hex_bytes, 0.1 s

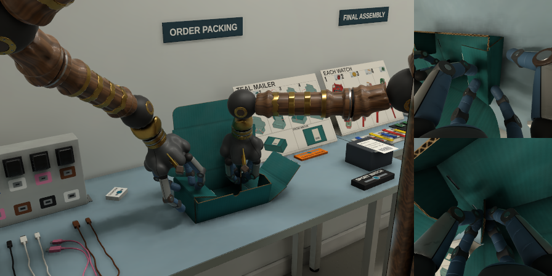R 89 545 1140, 1 94 34, -70 -24 67, 1, tips 0 -9 177, 11 3 178, 1 11 178, -10 -1 176. L -73 503 1011, 38 87 31, -26 42 -87, 72, tips 0 72 180, 29 0 178, 2 -20 183, -39 -1 179. Base. Camera 590, -1 34 94, 100 4 0

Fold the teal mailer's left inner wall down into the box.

800800800800800800FFF80080080080080080080080080080080080082D8327F38507F5793B248008008008008008007F87778317A4883828800800800
